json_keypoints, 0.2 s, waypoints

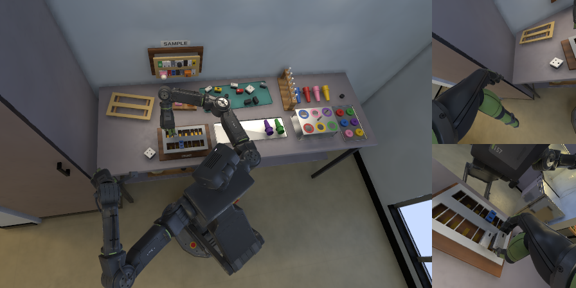R 462 -39 105, 1 2 -100, -87 49 0, 39, tips 14 20 124, 26 73 125, 7 74 125, -10 43 56, -22 42 51. L 303 358 305, 0 0 -100, -100 0 0, 96, tips 15 12 123, 21 -106 124, 4 -106 125, -13 -107 122, -28 -104 102. Base. Camera -131 301 1377, 26 -35 -90, -63 -77 11
{"right": {"points": [461.4, -41.3, 224.8, 488.1, -53.8, 104.7, 436.6, -24.6, 104.8], "thumb": [13.7, 19.6, 124.3], "index": [25.5, 73.2, 125.3], "middle": [7.2, 74.2, 125.3], "ring": [-10.1, 43.5, 55.6], "little": [-21.9, 42.1, 50.5]}, "left": {"points": [303.2, 358.0, 424.9, 245.1, 357.8, 305.0, 361.1, 357.8, 304.8], "thumb": [15.0, 12.0, 123.1], "index": [21.1, -105.7, 124.2], "middle": [4.0, -106.2, 125.3], "ring": [-12.6, -106.9, 121.5], "little": [-28.2, -104.4, 102.2]}, "base": [0.0, 0.0, 0.000]}

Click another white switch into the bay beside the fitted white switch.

{"right": {"points": [461.2, -40.0, 216.8, 481.6, -50.0, 96.9, 442.5, -27.9, 96.8], "thumb": [20.2, 65.4, 105.1], "index": [21.5, 50.2, 118.2], "middle": [5.4, 49.3, 115.4], "ring": [-10.2, 43.7, 55.4], "little": [-21.1, 41.1, 51.3]}, "left": {"points": [303.1, 358.0, 424.9, 245.1, 357.9, 304.9, 361.1, 357.9, 304.8]}, "base": [-0.7, -0.5, 0.000]}
